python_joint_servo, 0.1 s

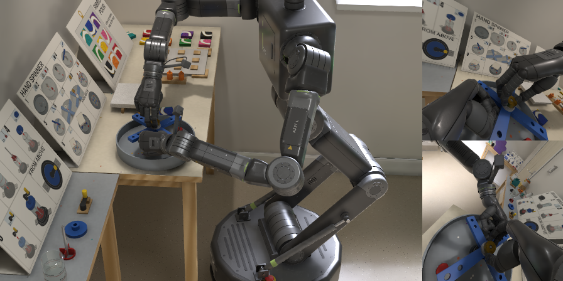R joints 88 24 -94 98 79 -48 9, 457 50 107, 0 -1 -100, 38 93 -1, 20, tips 14 30 123, 24 67 125, 7 65 124, -10 40 59, -21 39 54. L joints 28 44 -38 104 86 -36 30, 465 84 73, -15 -85 -50, -98 18 0, 0, tips 21 -44 80, 19 -40 120, 6 -43 74, -10 -41 66, -22 -39 60. Torso joints 281. Base. Camera 571 1677 1162, -15 -81 -57, -98 18 0
right.servo_j([1.538, 0.415, -1.642, 1.709, 1.386, -0.845, 0.155])
right.gripper.move(0.020)
right.move_thumb(0.014, 0.030, 0.123)
right.move_index(0.024, 0.067, 0.125)
right.move_middle(0.007, 0.065, 0.124)
right.move_ring(-0.010, 0.040, 0.059)
right.move_little(-0.021, 0.039, 0.054)
left.servo_j([0.480, 0.773, -0.669, 1.808, 1.497, -0.629, 0.532])
left.gripper.move(0.000)
left.move_thumb(0.021, -0.044, 0.080)
left.move_index(0.019, -0.040, 0.120)
left.move_middle(0.006, -0.043, 0.074)
left.move_ring(-0.010, -0.041, 0.066)
left.move_little(-0.022, -0.039, 0.060)
torso.move(0.281)
base.move(0.000, 0.000, 0.000)

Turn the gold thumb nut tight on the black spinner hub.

right.servo_j([1.556, 0.400, -1.676, 1.823, 1.043, -0.954, 0.776])
right.gripper.move(0.005)
right.move_thumb(0.017, 0.044, 0.119)
right.move_index(0.023, 0.058, 0.123)
right.move_middle(0.006, 0.059, 0.122)
right.move_ring(-0.010, 0.041, 0.057)
right.move_little(-0.021, 0.040, 0.052)
left.servo_j([0.480, 0.771, -0.672, 1.809, 1.489, -0.627, 0.538])
left.move_index(0.018, -0.042, 0.122)
left.move_middle(0.006, -0.044, 0.074)
left.move_ring(-0.010, -0.040, 0.067)
